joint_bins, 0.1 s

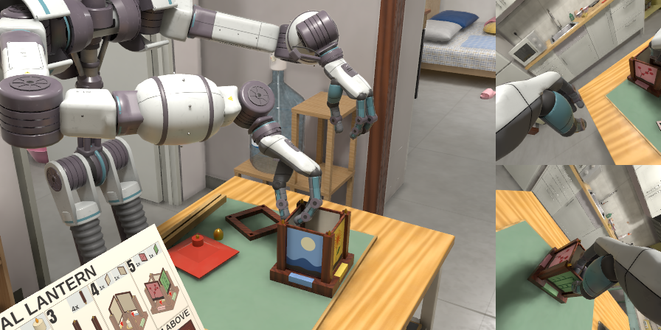R joints 91 37 -91 99 38 -77 53, 784 -130 140, 12 -34 -93, 98 18 6, 14, tips 21 41 153, 34 74 154, 9 75 155. L joints 77 45 -60 105 49 -85 51, 741 180 231, -1 0 -100, -100 0 1, 26, tips 21 -35 153, 33 -81 155, 9 -81 154. Torso joints 558. Base. Camera 1347 -1025 734, -55 72 -41, 80 60 -1

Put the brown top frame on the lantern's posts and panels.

130 128 131 129 132 124 128 35 128 126 128 128 130 128 128 130 127 128 128 128 128 128 128 128 56 128 128 128 128 128 128 128 128 128 128 128 128 128
